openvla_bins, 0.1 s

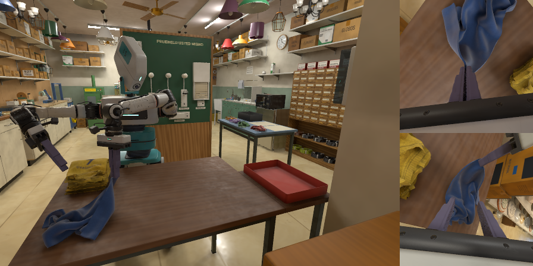R -541 128 781, 66 75 -4, 45 -44 -78, 54. L -347 171 811, -2 99 14, -95 -6 31, 3. Base. Camera 1306, 0 -97 -24

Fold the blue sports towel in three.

129 125 132 133 130 126 114 131 119 129 126 137 128 7 128 128 128
